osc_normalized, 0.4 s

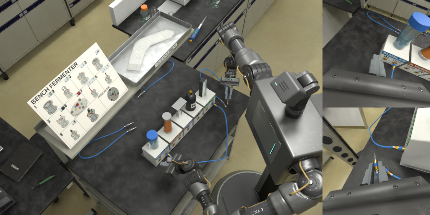R 68 -498 63, 30 75 -59, 93 -37 0, 13. L 555 -119 163, 59 -52 -62, -66 -76 0, 0. Base. Camera 606 545 1659, -6 -56 -83, -97 21 -7

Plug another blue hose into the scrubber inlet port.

[0.195, 0.023, -0.002, 0.002, -0.001, 0.074, 0.99, 0.079, 0.165, -0.002, -0.001, 0.001, 0.073, 1.00, -0.042, 0.001, -0.084]
